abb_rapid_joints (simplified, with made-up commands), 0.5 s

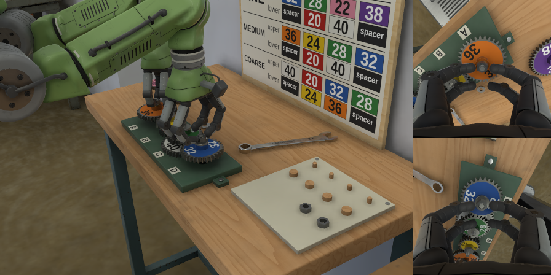R joints -5 -27 53 81 129 136 -62, 412 -169 62, 0 0 -100, -96 -27 0, 21, tips 18 -18 130, 18 19 130, -18 18 130, -18 -18 130. L joints -26 -6 32 84 124 142 24, 431 29 61, 0 0 -100, 59 81 0, 21, tips 18 19 131, 18 -18 131, -18 -18 130, -18 18 130. Torso joints 809. Base. Camera 92 -864 466, 39 79 -47, 88 -47 -7
T_ROB_R: MoveAbsJ [-4.8,-27.3,53.0,81.0,129.4,135.7,-61.8], v10, fine, tool0;
T_ROB_R: g_MoveTo 21.3;
T_ROB_R: Set_thumb [18.4,-18.4,130.5];
T_ROB_R: Set_index [18.4,18.9,130.4];
T_ROB_R: Set_middle [-18.4,18.4,130.2];
T_ROB_R: Set_ring [-18.4,-18.1,130.4];
T_ROB_L: MoveAbsJ [-25.7,-5.7,31.6,84.1,124.4,142.2,24.2], v10, fine, tool0;
T_ROB_L: g_MoveTo 21.1;
T_ROB_L: Set_thumb [18.2,18.8,131.1];
T_ROB_L: Set_index [18.4,-18.3,130.9];
T_ROB_L: Set_middle [-18.4,-18.2,130.5];
T_ROB_L: Set_ring [-18.4,18.0,130.4];
Set_torso [809.4];
Set_base [0.0,0.0,0.0];

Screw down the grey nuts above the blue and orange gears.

T_ROB_R: MoveAbsJ [-4.6,-29.1,55.2,80.0,130.0,134.7,-74.8], v20, fine, tool0;
T_ROB_R: g_MoveTo 17.9;
T_ROB_R: Set_thumb [18.4,-15.4,130.5];
T_ROB_R: Set_index [18.4,15.9,130.4];
T_ROB_R: Set_middle [-18.4,16.4,130.2];
T_ROB_R: Set_ring [-18.4,-15.1,130.4];
T_ROB_L: g_MoveTo 17.2;
T_ROB_L: Set_thumb [18.2,14.8,130.1];
T_ROB_L: Set_index [18.4,-15.3,129.9];
T_ROB_L: Set_middle [-18.4,-15.2,130.5];
T_ROB_L: Set_ring [-18.4,15.0,130.4];
Set_base [0.1,0.1,0.0];
